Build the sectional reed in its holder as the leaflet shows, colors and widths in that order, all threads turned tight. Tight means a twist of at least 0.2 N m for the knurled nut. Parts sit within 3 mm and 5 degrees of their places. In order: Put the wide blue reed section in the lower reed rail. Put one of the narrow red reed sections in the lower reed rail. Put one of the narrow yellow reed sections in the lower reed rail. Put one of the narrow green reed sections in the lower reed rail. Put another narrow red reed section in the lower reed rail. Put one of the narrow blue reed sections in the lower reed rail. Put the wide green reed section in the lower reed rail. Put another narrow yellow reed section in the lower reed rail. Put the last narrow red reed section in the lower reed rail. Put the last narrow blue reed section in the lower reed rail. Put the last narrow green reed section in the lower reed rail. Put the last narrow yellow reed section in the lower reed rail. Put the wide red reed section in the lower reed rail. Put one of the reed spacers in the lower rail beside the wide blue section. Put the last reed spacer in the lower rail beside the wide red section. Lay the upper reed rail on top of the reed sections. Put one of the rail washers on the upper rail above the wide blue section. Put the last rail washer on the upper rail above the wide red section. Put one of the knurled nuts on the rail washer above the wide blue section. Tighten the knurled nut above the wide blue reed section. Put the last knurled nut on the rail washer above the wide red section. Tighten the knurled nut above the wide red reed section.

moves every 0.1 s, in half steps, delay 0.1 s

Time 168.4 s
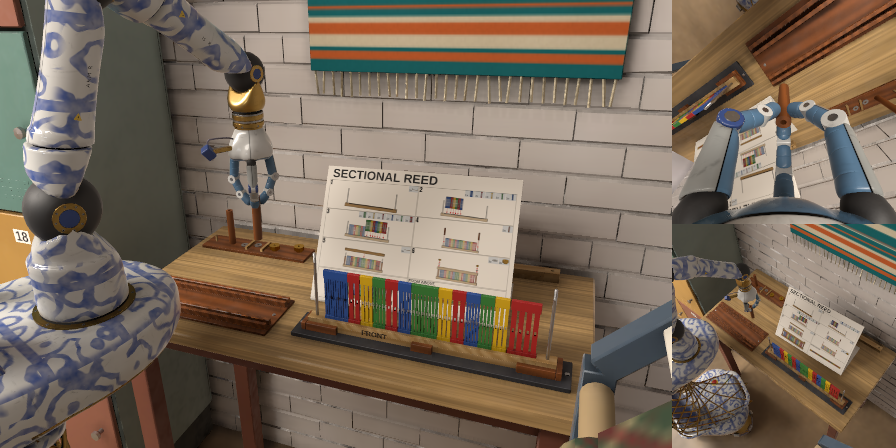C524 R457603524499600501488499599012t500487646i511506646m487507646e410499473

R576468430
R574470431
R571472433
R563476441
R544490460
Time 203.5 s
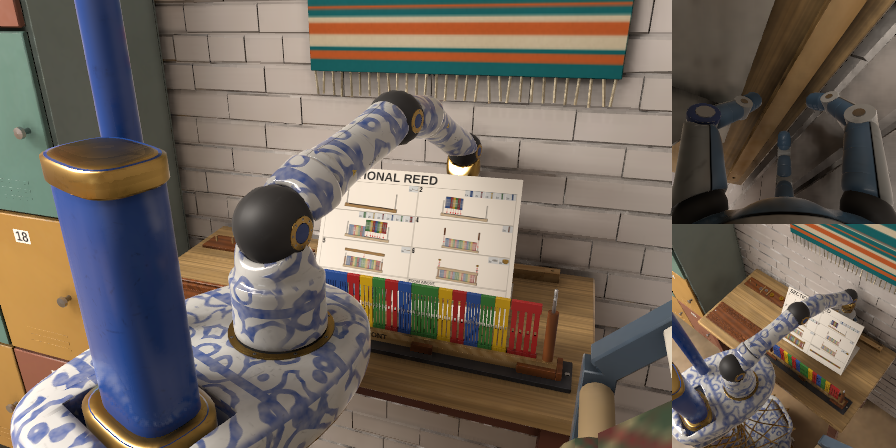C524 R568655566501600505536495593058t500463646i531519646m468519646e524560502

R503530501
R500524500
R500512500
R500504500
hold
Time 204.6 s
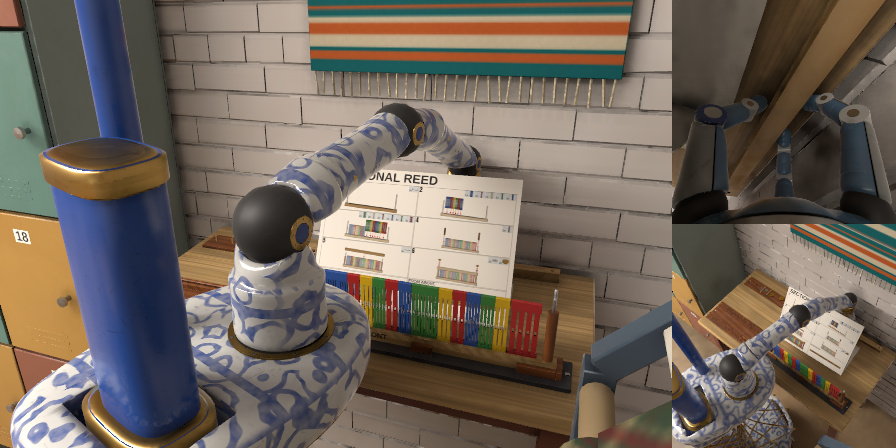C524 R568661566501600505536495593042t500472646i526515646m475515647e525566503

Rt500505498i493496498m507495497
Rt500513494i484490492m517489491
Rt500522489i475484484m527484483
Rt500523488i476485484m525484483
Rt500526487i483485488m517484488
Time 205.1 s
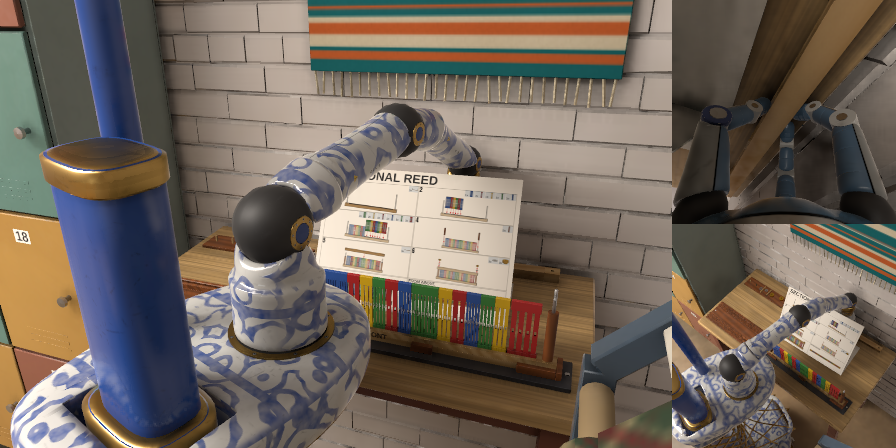C524 R568662566501600505536495593020t500475646i509511641m492511641e525566503

Rt500527486i492485493m508484493
Rt500525488i493484493m506483494
Ri494484493
R500496500t500523489i496484494m503483494
R500486500i497484495m501483495
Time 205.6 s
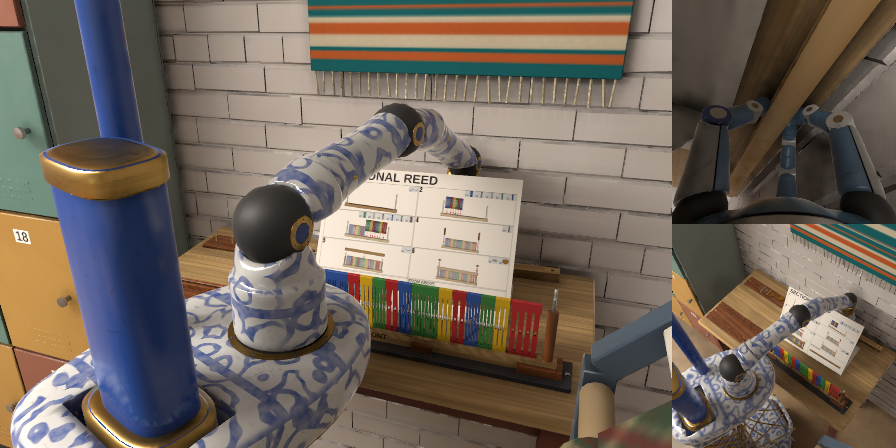C524 R568661566501600505536495593018t500475646i507511641m495511641e525566503

R499470498t500522490i499485496m500484496
R498450495i500485496m499484497
R497434493t500522490i501485497m497484497
R497420493500500500500t500522490i502486497m496484497
R497410493t500521490i504486498m495485498
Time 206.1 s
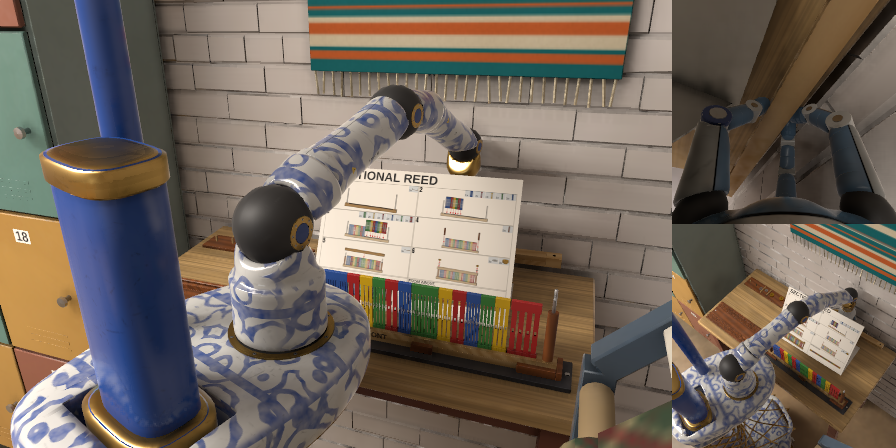C524 R568649565501600506536494593018t500474647i508510642m494510642e524557501

R496404495502500499500i505487498m494485498
R497402497t500519492i494492495m506491495
R497402499502500499500t500520492i494492495
R499402498i493491494m507490494
R497400497503500501500
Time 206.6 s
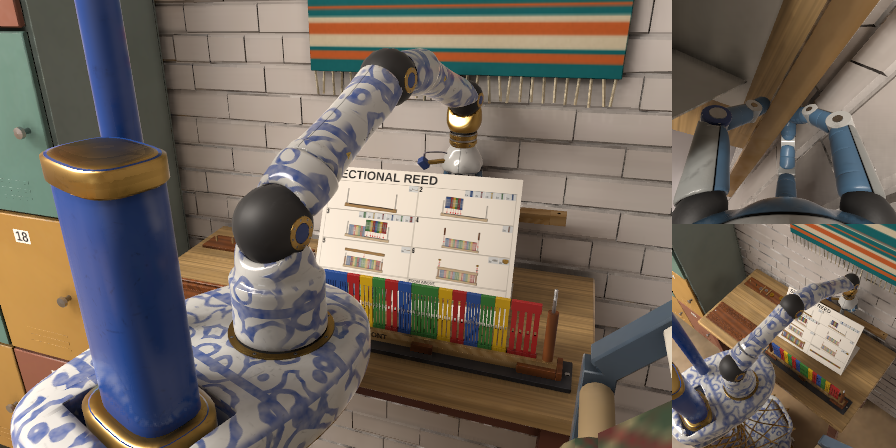C524 R567623565503600508536492593018t500474647i507510641m494510641e520542496

R496402495
R492404488i495490495m505490495
R490406478500500500500
R483412464t500518493i496491496m504490496
R479422448
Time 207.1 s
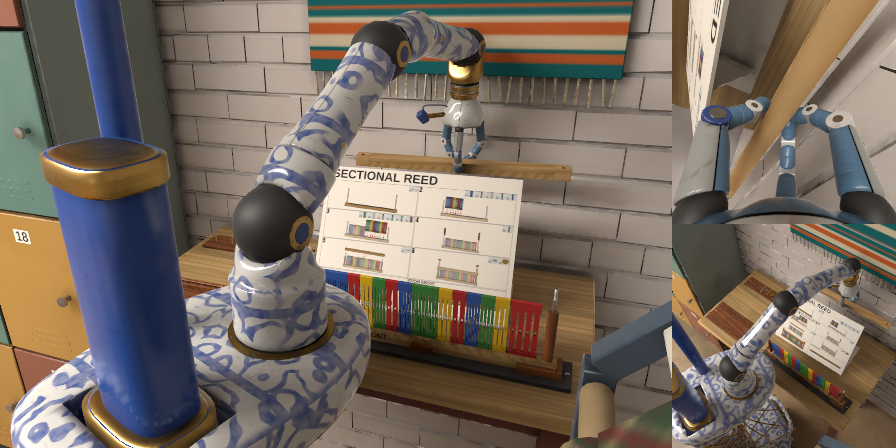C524 R565596561503600510536490593018t500474647i507510641m494510641e516530490

R470446430498502501500
R465470413495502502500i497491496m503490496
R462490401493500503500t500517493i497491497
R461504399493500503500i498492497m502491497
R463518400493500503500
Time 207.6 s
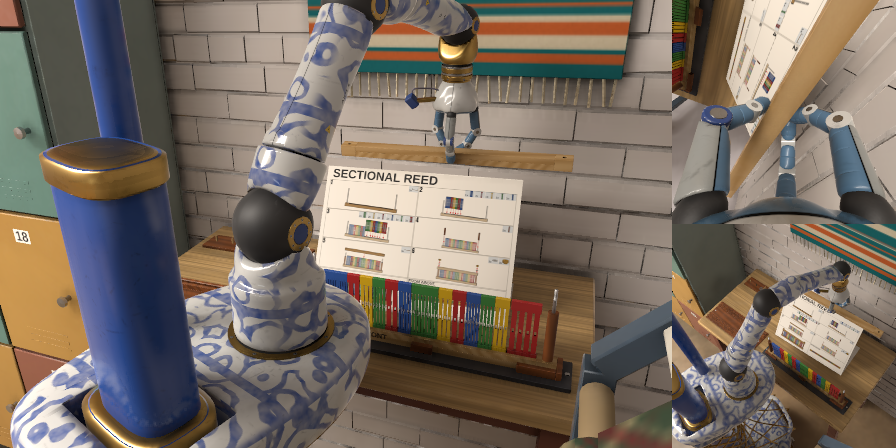C524 R556587538502600507537493593018t500474647i507510641m494510641e506511473

R466528401493502503500t500516493
R469534402m501491497
R469536402495500502500i498492497
R467538403493500503500
R468538405493502503500t500517493i497492497m503491497
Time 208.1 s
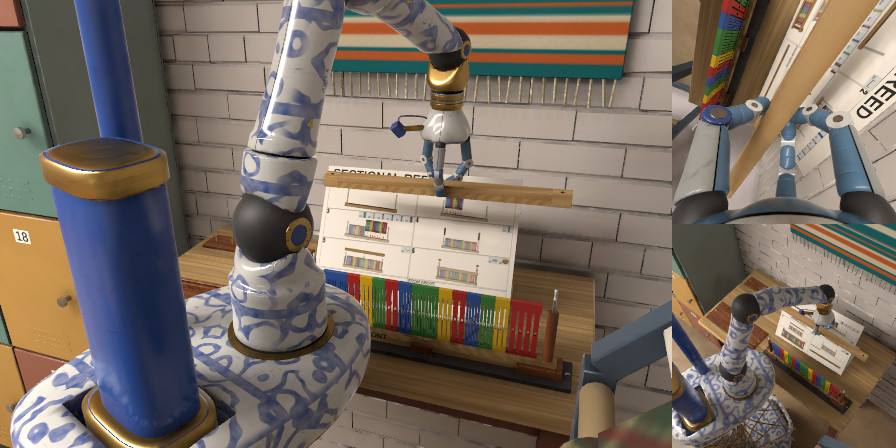C524 R547596511500600503538497593018t500474647i507511641m494511641e496501457

R470538404495502502500
R470540406495500502500
R474548419495500502500
R479554439
R488548464496500500500
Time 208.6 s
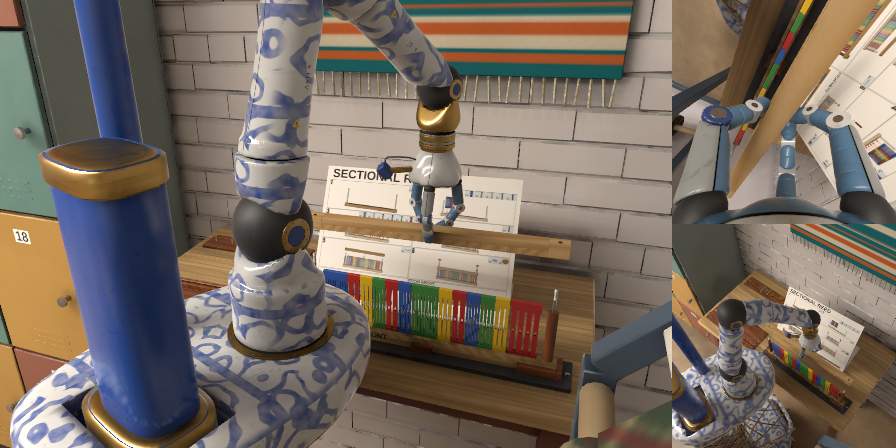C524 R539608487499600499539501592018t500474647i507511641m494511641e489498447

R496534486
R499518498
hold
hold
hold
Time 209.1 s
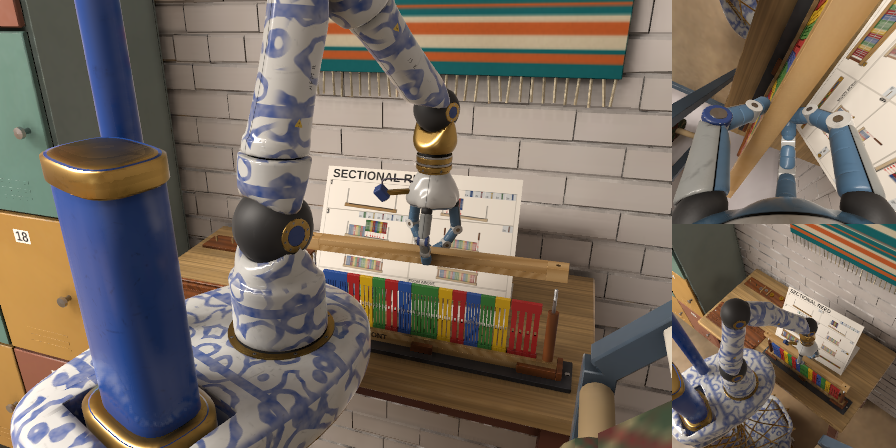C524 R538615483499600497539503592018t500474647i507511641m494511641e491498448

hold
R500504500499500503500
R501510497498500505500
R501512497495500504500
R501510497497502503500
R499506498
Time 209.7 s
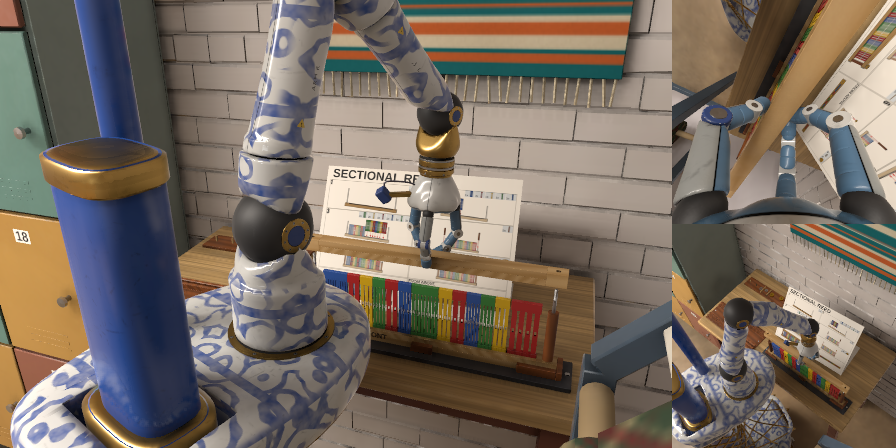C524 R538617483497600496539505592018t500474647i507511641m494511641e493499450

hold
hold
hold
R500504500498498501500
R500508500
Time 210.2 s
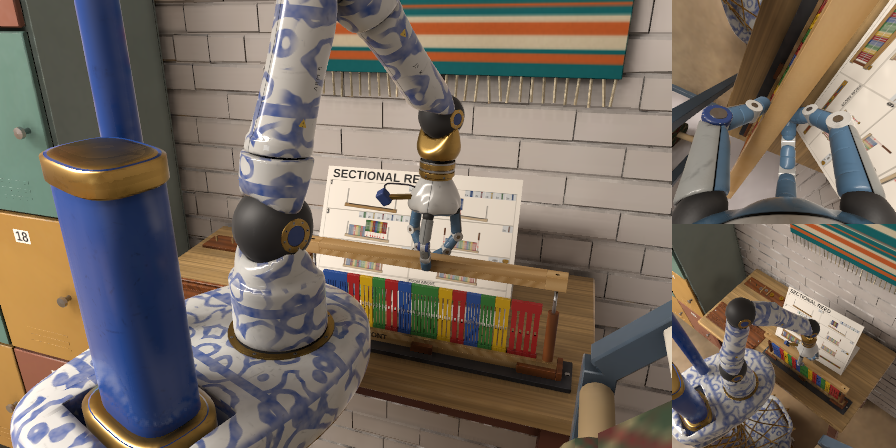C524 R538618483496600495539506592018t500474647i507511641m494511641e494499451

R500510500499498498500
R499508498
R499504498
hold
hold
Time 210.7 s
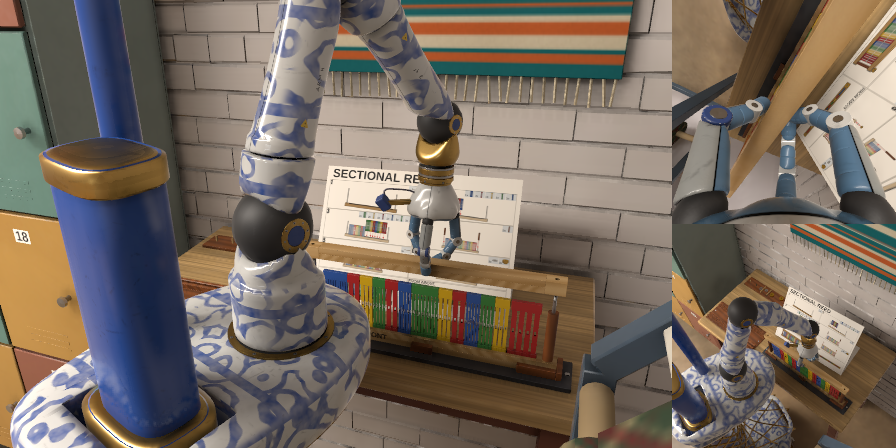C524 R538620483496600494538507592018t500474647i507511641m494511641e495500452

hold
R501508502
R501518502
R500520500
R501516497
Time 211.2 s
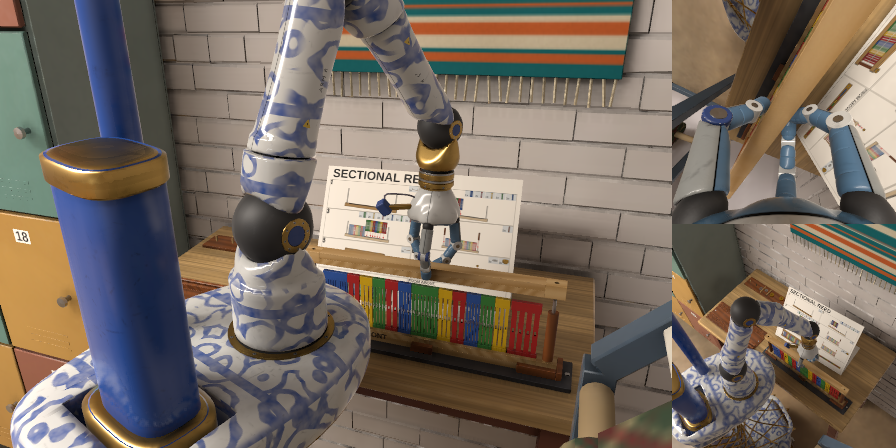C524 R538623483496600494538507592018t500474647i507511641m494511641e496500453

R499508498
R500502500
hold
hold
R500506500500502500500t500516493i498492497m502492497
R500512500
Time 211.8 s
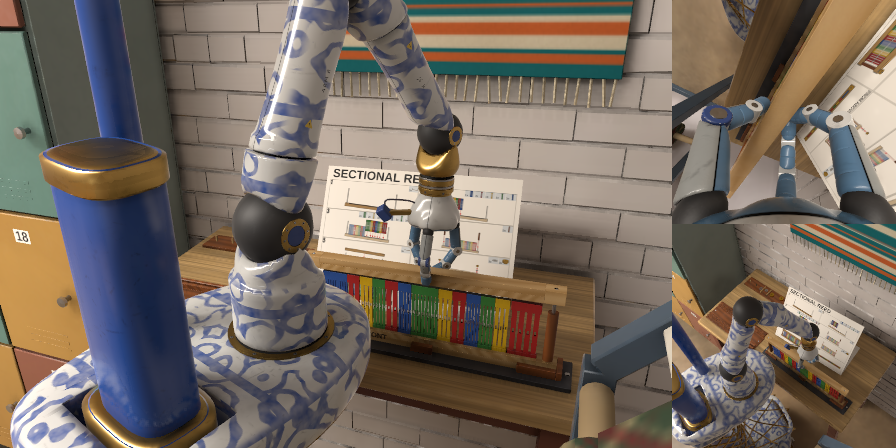C524 R538625483496600494538507592018t500474647i507511641m494511641e498501455

R500514500
R499512498
R500506500t500517493i497492497m503491497
hold
hold
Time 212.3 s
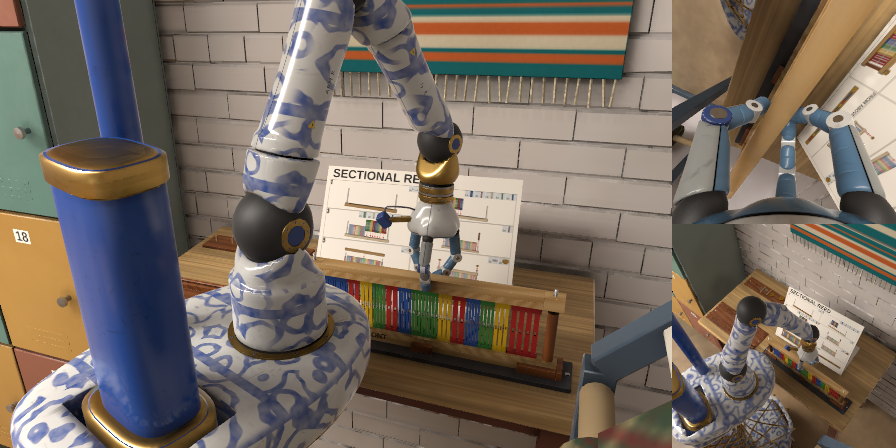C524 R538628483496600494539507592018t500474647i507511641m494511641e500502456

hold
R499502498503500501500
R497506499
R499508498503500501500
R500508500e500502509
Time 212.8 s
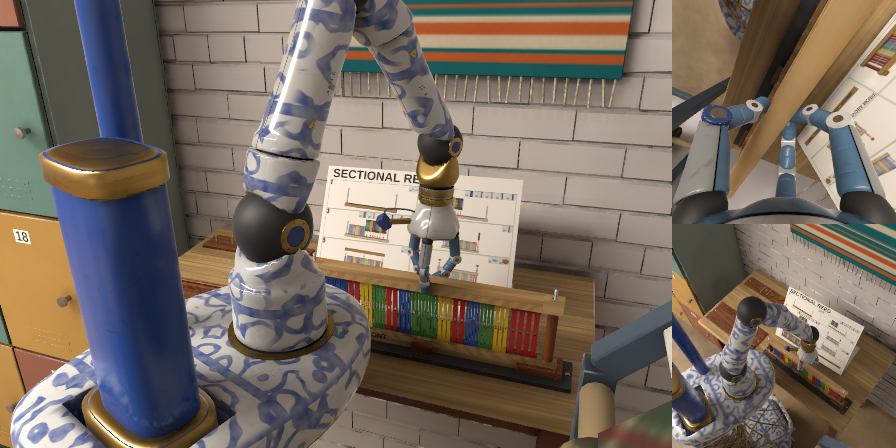C524 R538629483496600496539506592018t500474647i507511641m494511641e500502456

hold
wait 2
Rt500516494i497494497m502492497
Rt500506500i505499503m494497503
Rt500484505i521509508m475511510
R500502500t500464505i541521510m459520510
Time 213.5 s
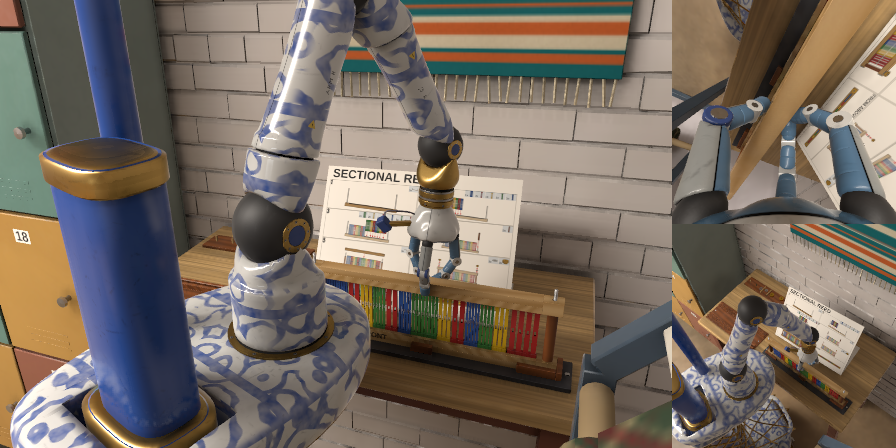C524 R538630483496600496539505592020t500474648i509511643m492511643e500503457

Rt500454500i555527503m446528503
Rt500464497i544521498m457521497
Rt500477495i527512494m472513494
Rt500488497i512506496
hold
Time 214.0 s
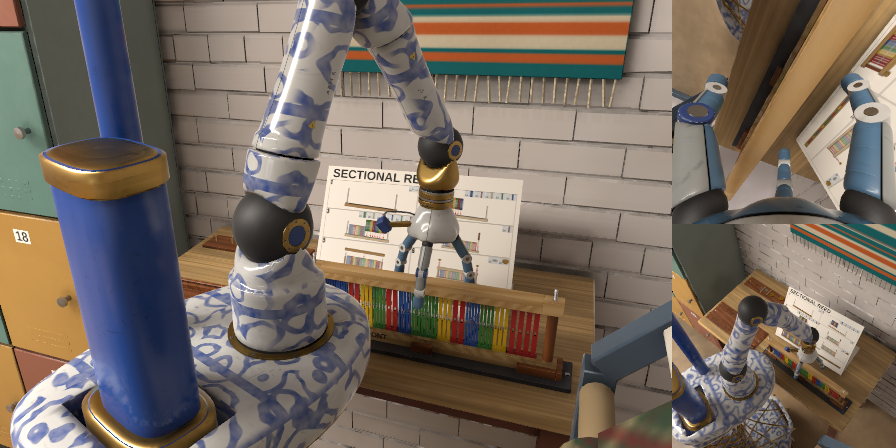C524 R538630483496600496539505592140t500422648i568539648m432540648e501503458

Rt500496498
R500498500t500505499i498499500m502499500
R500486500t500512499i492495500m507496500
R499474503t500513500i490494500m510494500
R485462511500494500500t500510500i491494500m509494500
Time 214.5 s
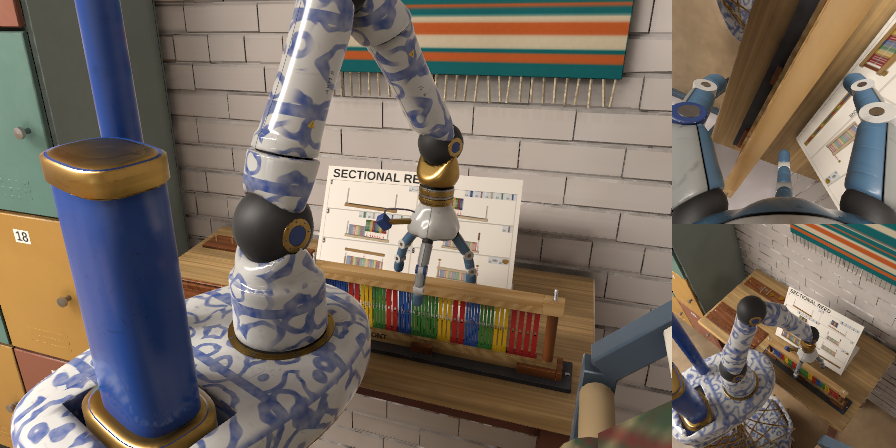C524 R538628483496600496539505592134t500427647i565538647m434538647e500502457

R469452523500488500500t500507500i491495500m509494500
R447456539500480500500i490495500m509494500
R432466553500472500500t500504500i490495500m510495500
R425470558498470501500t500505500i491495500m510495500
R423470559499470503500t500507500i491494500m510495500
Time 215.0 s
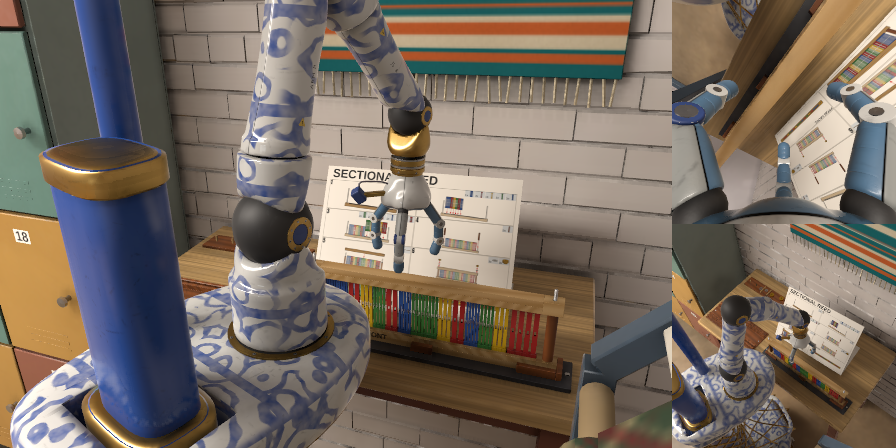C524 R525617493497600496522505598105t500437647i551530647m449530647e489499452

R428472555501472502500t500508500i491494500m510494500
R437474546501474502500t500508500i490494499m510494498
R454482534501482502500t500508500i490494494m510494494
R473490523501490502500t500508500i490494490m510494490
R487494510501494502500t500508500i489494487m511494488
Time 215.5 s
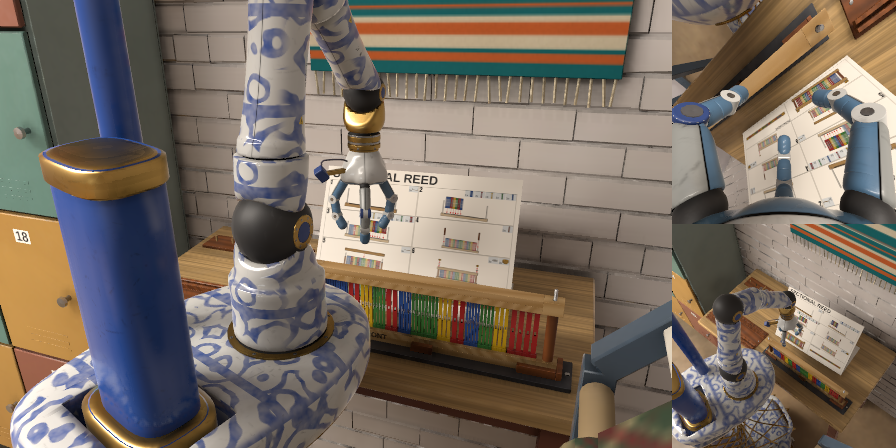C524 R508611505498600495500505600073t500449647i536521644m465521643e483498451

Rt500511494i490494491m510494491
Rt500512490i490494495m509494495
Rt500512488i492496499m507496499
Rt500512491m505497500
Rt500509495 B498503500
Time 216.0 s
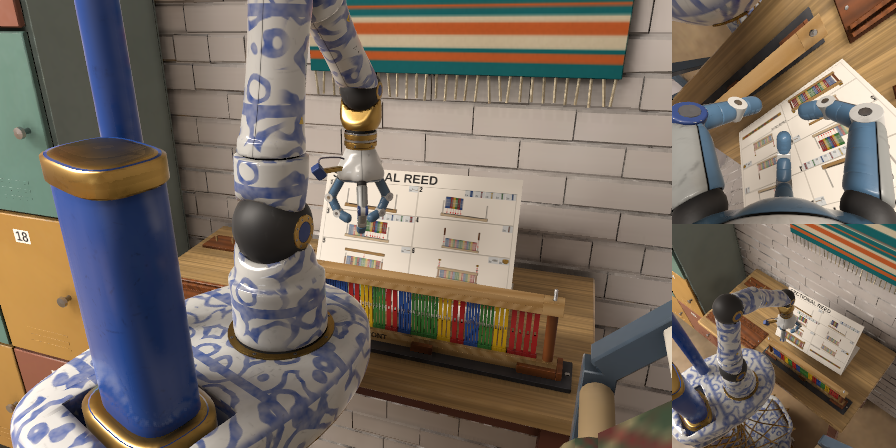C524 R507610506497600495498505600040t500466636i522512633m478512633e483498451

Rt500507498 B495510500
Rt500505500 B492517500
Rt500495503i498499499m502499499 B489524500
R500500500t500501498i492495495m508495495 B486529500
Rt500503499i501500500m499500500 B484532500
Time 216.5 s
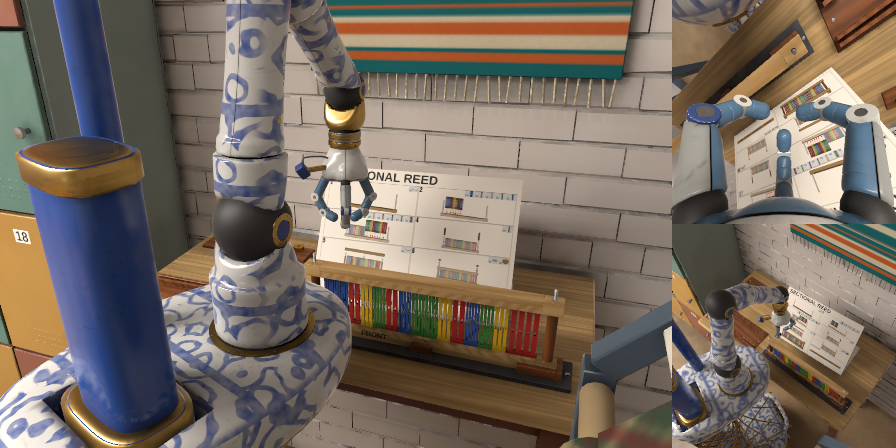C524 R498610508497600495498505600032t500472634i519511633m481511633e476498453

Ri502501501m498501501 B483535500
B483536500
B483535500
B484532500
B486528500
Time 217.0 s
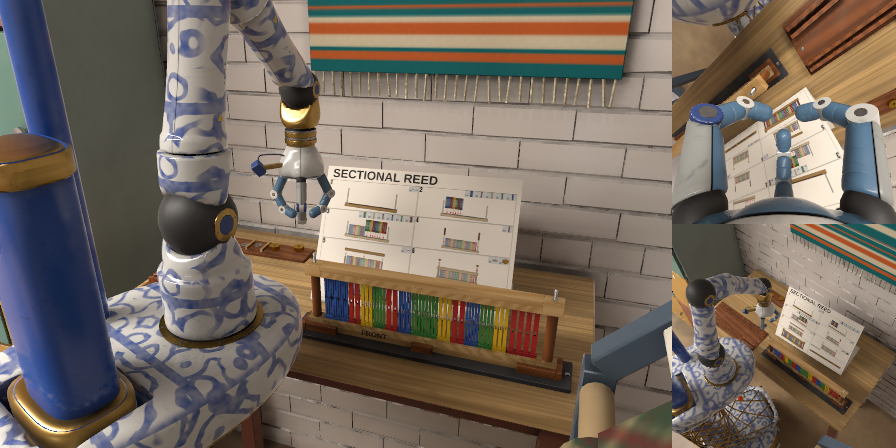C524 R478611514497600495498505600029t500477633i519511633m481511633e456498459

B489523500
B492517500
B495510500
hold
hold
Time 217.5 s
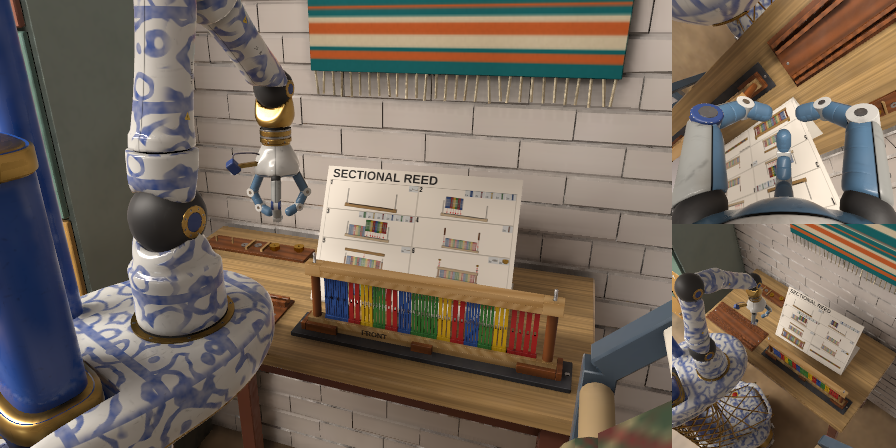C524 R468611517498600495498505600029t500477633i519511633m481511633e444498462

hold
hold
R494506511500496500500
R490514526500490500500
R482528552500482500500
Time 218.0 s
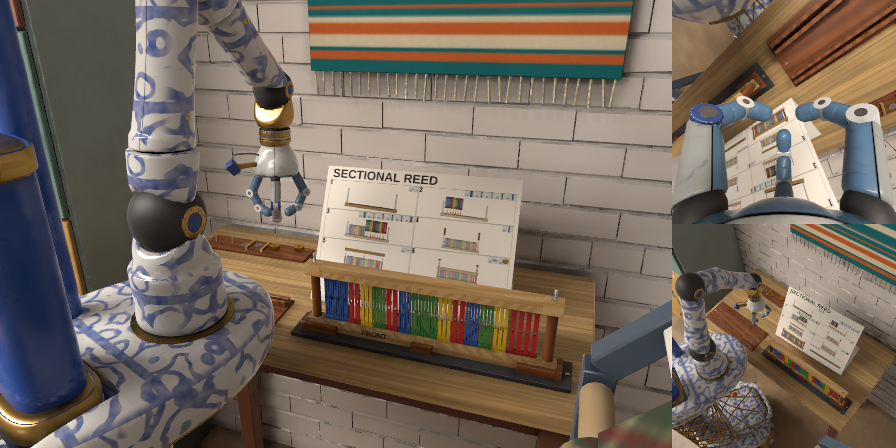C524 R467612519498600495496505600029t500477633i519511633m481511633e444498463

R473538571503476501500
R468546585503472501500
R466548590503470501500
R463550593504470500500
R465550593504468500500
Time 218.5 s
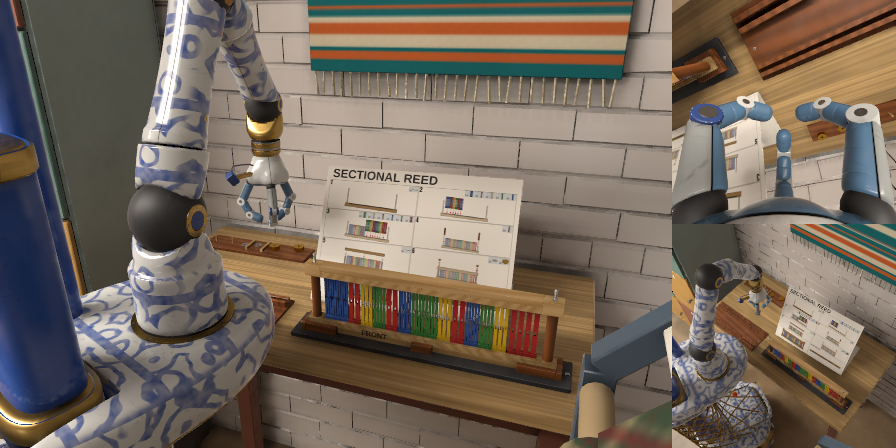C524 R459623540498600495471505596029t500477633i519511633m481511633e450505482

R464548591504468500500
R465548593505470502500
R465550593505470502500
R465550593504468500500
R465550593504468500500
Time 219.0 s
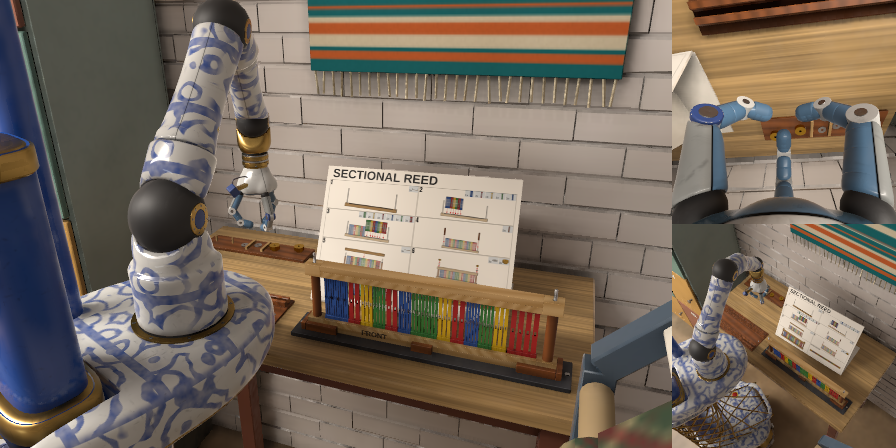C524 R449637566499600496445502583029t500477633i519511633m481511633e452520504

R465550593504470500500
R465550593504470500500
R464548591506468499500
R467546587506470499500
R472544579504474500500
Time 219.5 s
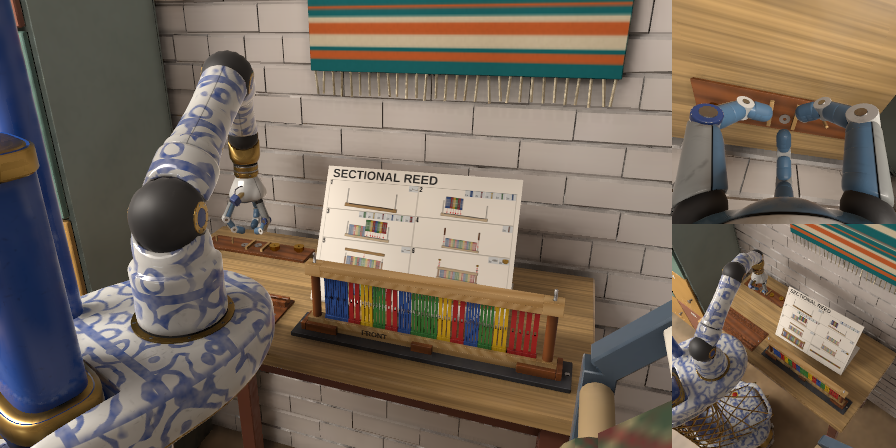C524 R440650591499600498422501563029t500477633i519511633m481511633e449543522

R479538551504482500500
R488528521504490500500
R496514506504496500500
R499504503
hold
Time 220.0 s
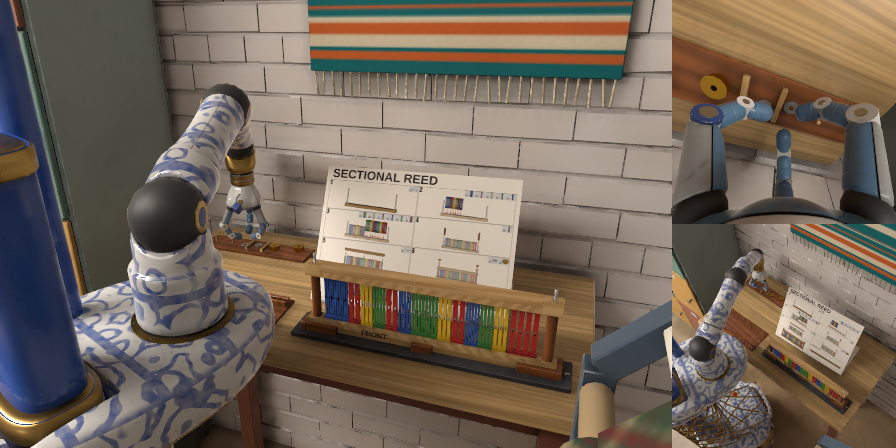C524 R436658601499600500416500554029t500477633i519511633m481511633e445559529

hold
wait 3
R498498501
hold
hold
hold
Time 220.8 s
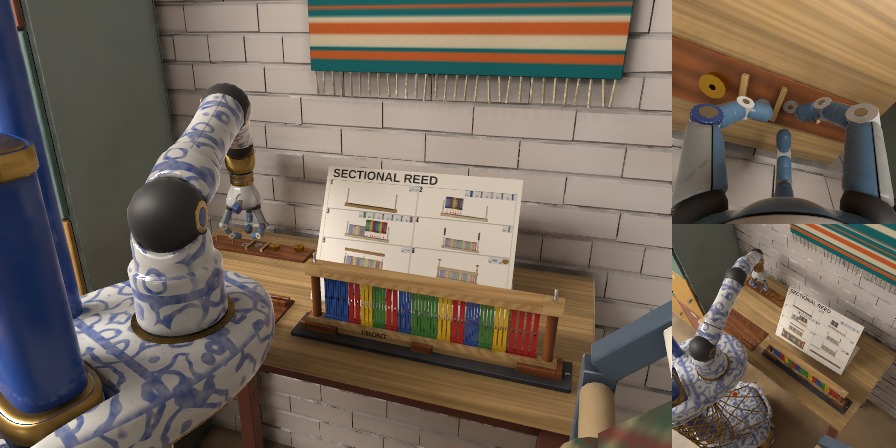C524 R435658601499600500416499554029t500477633i519511633m481511633e445559528

R496508495
R492516493
R494522496
R497526497
R499522498
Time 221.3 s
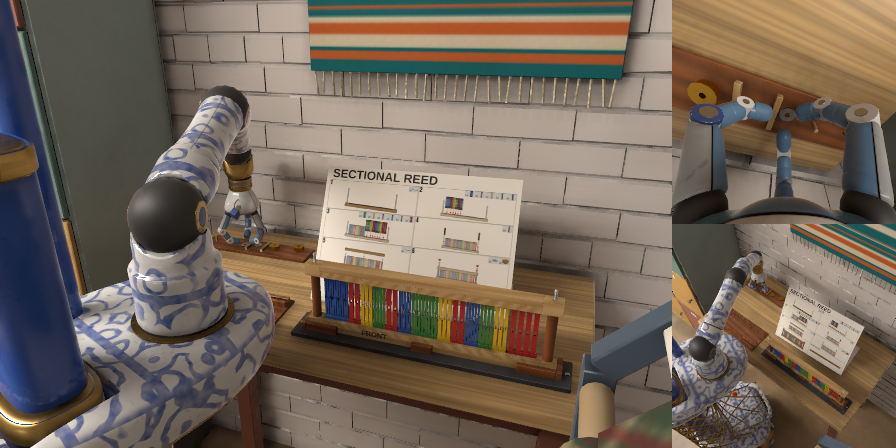C524 R434662600499600500416500554029t500477633i519511633m481511633e445560529

R500514500
R500508500
hold
Rm499501500
hold
Ri498499500m502499500
Ri496497500m504498500
hold
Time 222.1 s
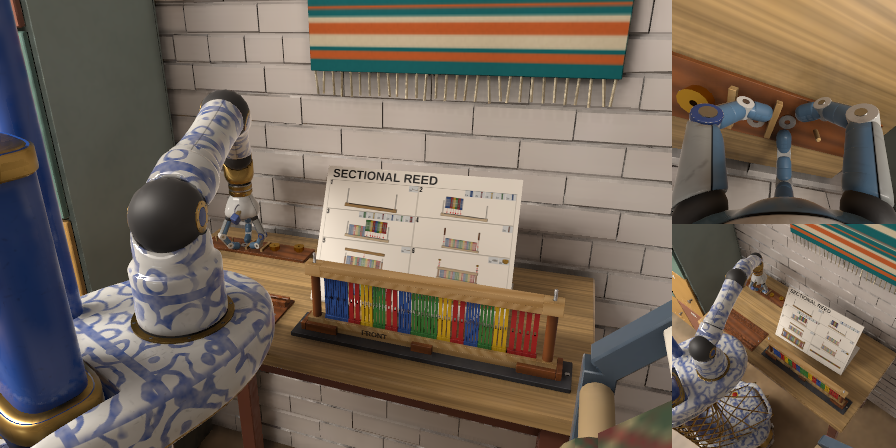C524 R434664600500600500416499554029t500477632i519511632m481511632e444562529

Ri496497500m504498500
Ri496498500m504498500
Ri496498500
Ri496498500m504498500
Ri496498500m504498500
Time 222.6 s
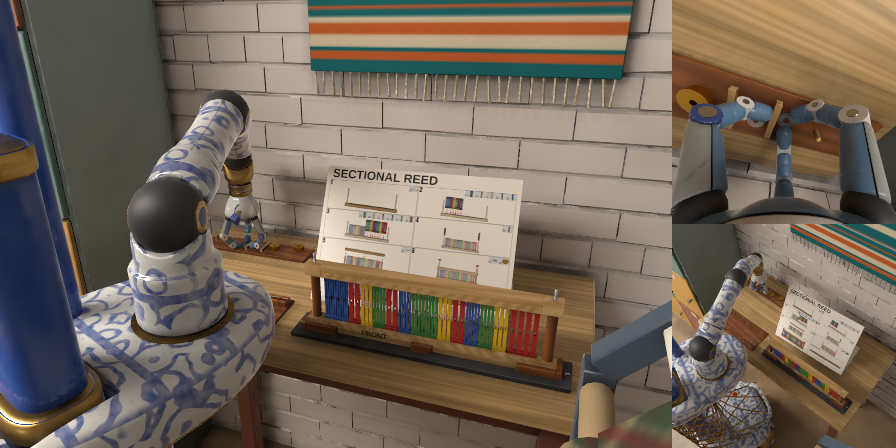C524 R434664600500600500416499554020t500477632i514508632m486508632e444562529

Rt500501500i499500500m501500500
Rt500504498i496498497m503498497
Rt500505498m504498497
R500502500499500498500i495498497
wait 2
R500496500
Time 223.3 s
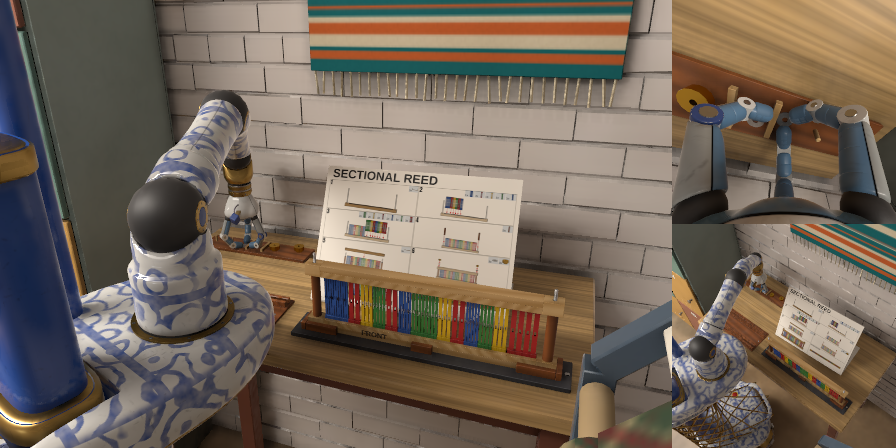C524 R434664600500600500416500554019t500478632i513507632m486508632e444562529

R500488500
R500480500
R501476497500502500500t500503498m505498497
R506468489500504500500m504498498
R513458475500506500500t500502500i497498499m503498499
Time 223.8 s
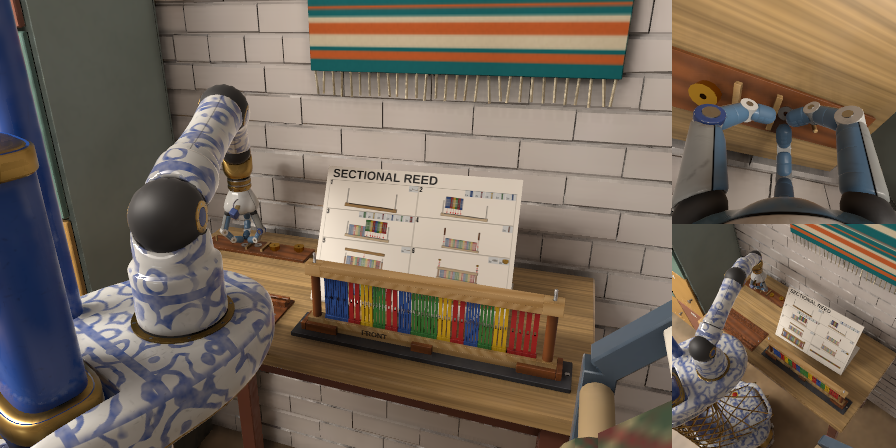C524 R434660599500600500416500554012t500481631i509506630m490506630e444559529

R524448452500512500500t500502500
R533444432498516501500t500503502i499499503m501499503
R538440424498520501500t500504502i499499503m501499503
R534444430498518501500t500504501i498499502m502499502
R520468458497510499500t500505500i496498500m504498500
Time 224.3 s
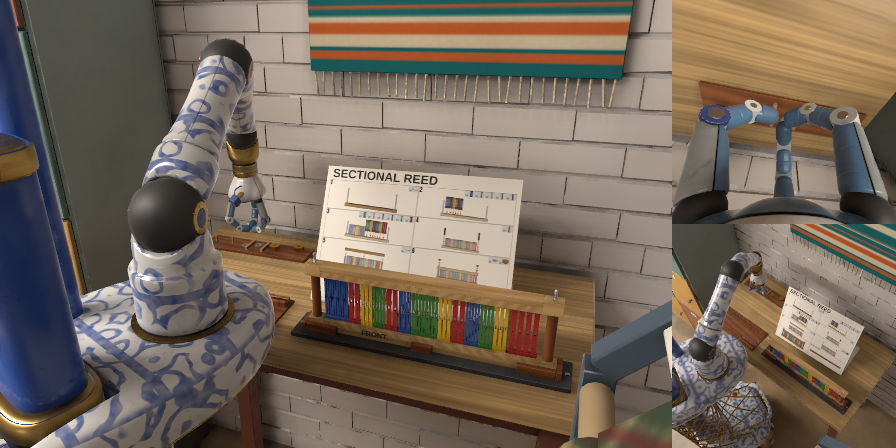C524 R442645584500600501424499566006t500485633i507504633m492504633e449538519

Rt500505500m505498500
Rt500505500
Rt500505500i497499499
Rt500505500
R497502503500502500500t500497499i504503498m496503498
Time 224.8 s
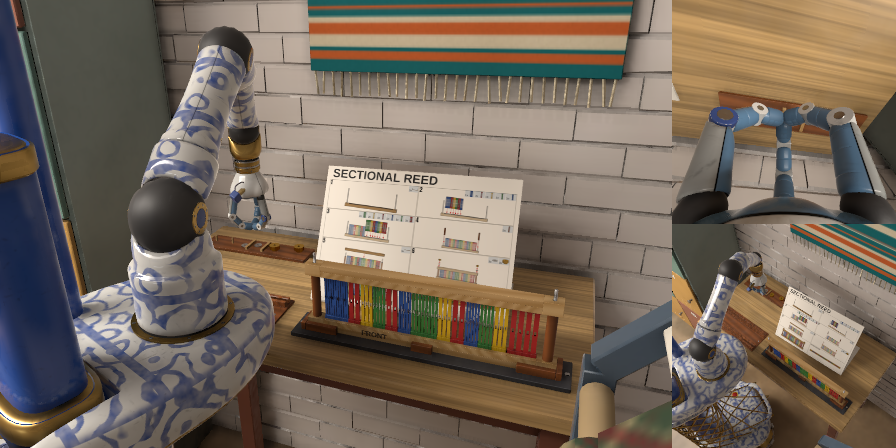C524 R444643580500600500426500567000t500492633i507503634m494504634e450532515

R491508513500504500500t500490499i509505498m491505498
R480518529500508500500t500486499i513508499m486507499
R467530548498514501500t500482500i516509500m484509500
R459538560499518503500t500485501i514508500m486508500
R456542564501518502500
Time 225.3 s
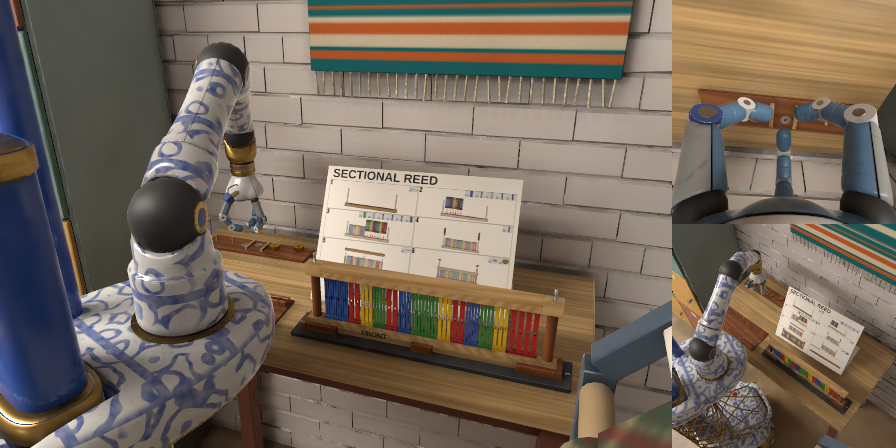C524 R438648589500600499432501573032t500475633i521512633m479512633e447539520

R465538553500514500500
R479532531500508500500
R492524512503504501500t500500499
hold
R500502500
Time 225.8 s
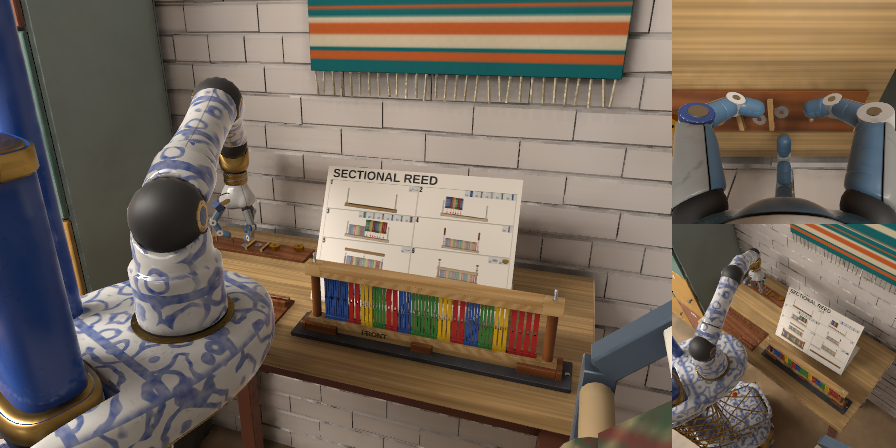C524 R432657598499600498439501579047t500468633i527516632m473516633e442556528

hold
hold
R500498500
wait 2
R502508499
R504516498499500498500
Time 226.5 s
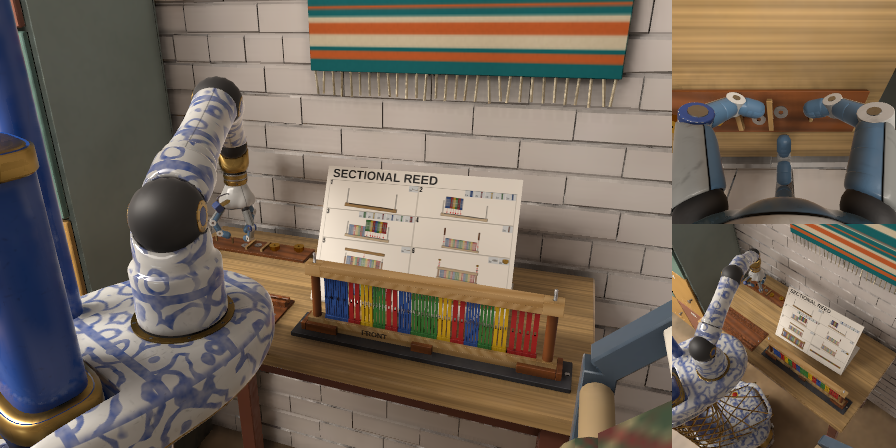C524 R431657598499600499439500579047t500469633i527516632m473516633e442555528

R504524498
R501528497
R501524497
R499516498
R498510496
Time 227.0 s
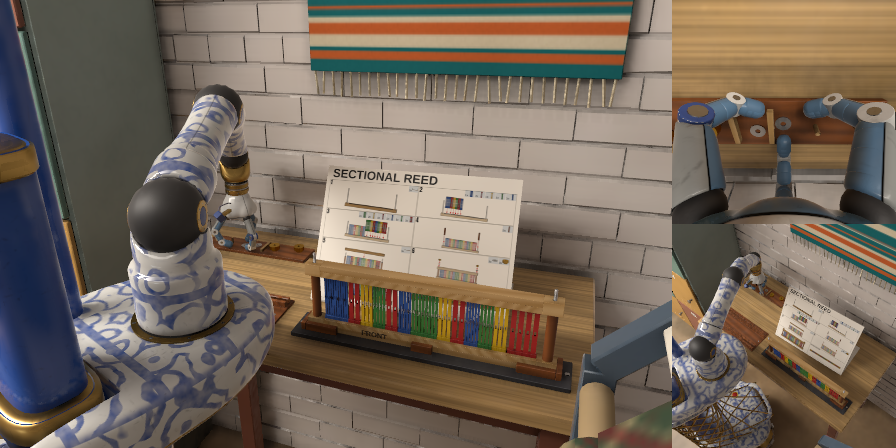C524 R432663598499600498439501579047t500469633i527516632m473516633e442559529

R498502495
R499500494
hold
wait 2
R499500498t500504500i496498500m504497500
R498500496
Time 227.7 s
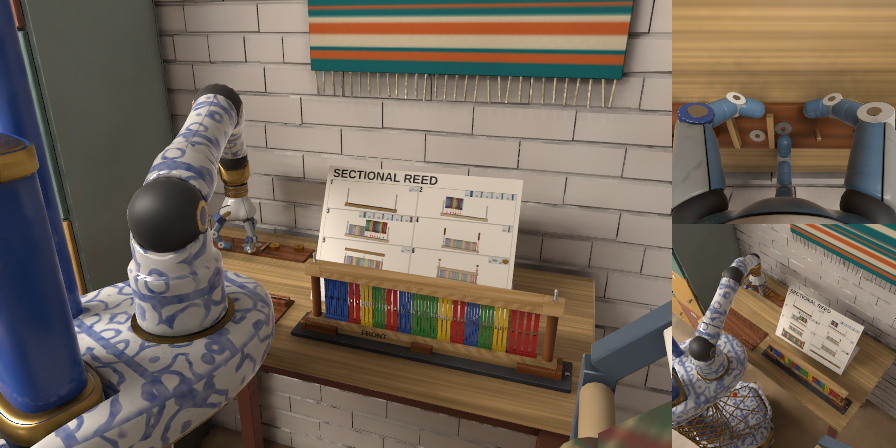C524 R432664597499600499439501579047t500469633i527516632m472516632e442559529

R498500496i496498500
R498500496t500505500i496498500m499501500
R498500496t500505500i496498500
R498500496i496498500
R498500496t500503500i496498500
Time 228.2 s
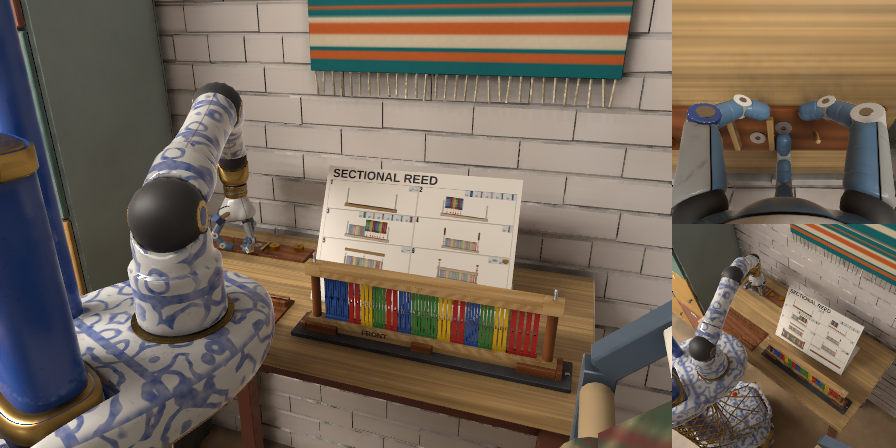C524 R431664596499600499439501579037t500475633i522513632m475514632e441558529

R498500496t500503500i496498500
R498500496i496497500
R498500496t500503500i496497500
Ri496497500
R499502498t500503500i496498500
